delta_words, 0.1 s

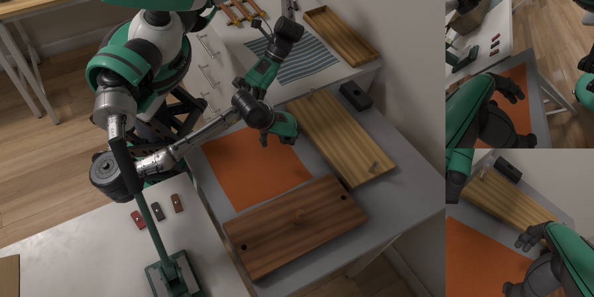R 151 806 584, 1 100 0, 94 -1 33, 57, tips 15 10 124, 24 82 126, 6 84 125, -10 40 66, -21 39 60. L 92 810 749, 0 100 0, 73 0 69, 57, tips 15 -10 124, 24 -82 126, 6 -83 125, -10 -40 66, -21 -39 60. Base. Camera 1784, 0 82 57, 100 0 0

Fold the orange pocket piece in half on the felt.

R left 5 down 25 near 47 tipaway 0 close 13t500507500i500496499m500497499r500500499l500500499 L left 17 down 23 near 47 cw 5 close 13t500493500i500503500m500503499r500500499l500500499 B500500500
